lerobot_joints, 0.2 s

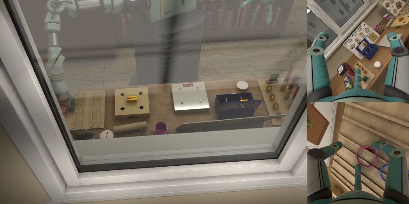R joints 62 104 -82 91 -108 48 10, 346 -730 36, 44 -25 -86, -75 43 -51, 84, tips 0 -50 147, 43 25 147, -43 25 147. L joints 15 70 19 126 131 -54 77, 434 273 350, 60 -79 -7, -79 -59 -15, 142, tips 0 82 147, 71 -41 147, -71 -41 147. Torso joints 254. Base. Camera 1416 -694 1294, -57 24 -78, 41 91 -2
{"right_j1.pos": 62.0, "right_j2.pos": 103.8, "right_j3.pos": -82.1, "right_j4.pos": 90.6, "right_j5.pos": -108.0, "right_j6.pos": 48.3, "right_j7.pos": 10.1, "right_grip.pos": 59, "right_thumb_x.pos": 0.0, "right_thumb_y.pos": -50.1, "right_thumb_z.pos": 146.6, "right_index_x.pos": 43.1, "right_index_y.pos": 25.3, "right_index_z.pos": 146.7, "right_middle_x.pos": -43.5, "right_middle_y.pos": 25.3, "right_middle_z.pos": 146.7, "left_j1.pos": 14.6, "left_j2.pos": 69.6, "left_j3.pos": 19.1, "left_j4.pos": 125.6, "left_j5.pos": 130.8, "left_j6.pos": -53.6, "left_j7.pos": 76.9, "left_grip.pos": 100, "left_thumb_x.pos": 0.0, "left_thumb_y.pos": 82.0, "left_thumb_z.pos": 146.6, "left_index_x.pos": 71.1, "left_index_y.pos": -41.1, "left_index_z.pos": 146.5, "left_middle_x.pos": -71.1, "left_middle_y.pos": -41.0, "left_middle_z.pos": 146.5, "t1.pos": 253.8, "forward.pos": 0.0, "left.pos": 0.0, "turn_left.pos": 0.0}

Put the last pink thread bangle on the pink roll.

{"right_j1.pos": 61.9, "right_j2.pos": 103.6, "right_j3.pos": -82.6, "right_j4.pos": 90.5, "right_j5.pos": -107.9, "right_j6.pos": 47.7, "right_j7.pos": 10.3, "right_grip.pos": 60, "right_thumb_x.pos": 0.0, "right_thumb_y.pos": -50.6, "right_thumb_z.pos": 146.5, "right_index_x.pos": 43.9, "right_index_y.pos": 25.3, "right_index_z.pos": 146.7, "right_middle_x.pos": -43.4, "right_middle_y.pos": 25.9, "right_middle_z.pos": 147.0, "left_j1.pos": 14.7, "left_j2.pos": 69.6, "left_j3.pos": 18.9, "left_j4.pos": 125.6, "left_j5.pos": 130.8, "left_j6.pos": -53.5, "left_j7.pos": 76.9, "left_grip.pos": 100, "left_thumb_x.pos": 0.0, "left_thumb_y.pos": 82.0, "left_thumb_z.pos": 146.6, "left_index_x.pos": 71.1, "left_index_y.pos": -41.1, "left_index_z.pos": 146.5, "left_middle_x.pos": -71.1, "left_middle_y.pos": -41.0, "left_middle_z.pos": 146.5, "t1.pos": 253.7, "forward.pos": -0.1, "left.pos": 0.1, "turn_left.pos": 0.0}
